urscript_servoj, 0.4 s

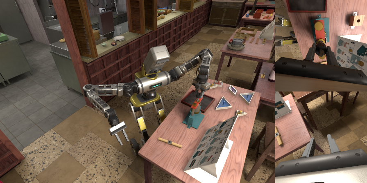R joints 71 113 -77 131 -101 33 17, 393 -402 114, 76 13 -64, 17 -99 0, 38. L joints 149 43 -124 105 -49 92 149, 377 206 256, 0 1 -100, 99 16 0, 31. Torso joints 299. Base. Camera 1043 -550 1009, -74 31 -60, 42 90 -6
servoj([1.2328, 1.9676, -1.3385, 2.2912, -1.7620, 0.5705, 0.3014]) # right
rq_move(167) # right
servoj([2.6025, 0.7505, -2.1675, 1.8272, -0.8604, 1.6022, 2.5950]) # left
rq_move(183) # left
set_torso([0.299])
set_base([0.000, 0.000, 0.0000])

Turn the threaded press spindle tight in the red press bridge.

servoj([2.5484, 0.7786, -2.0903, 1.8306, -0.8959, 1.6373, 2.2761]) # left
rq_move(253) # left
set_base([0.000, 0.000, 0.0003])
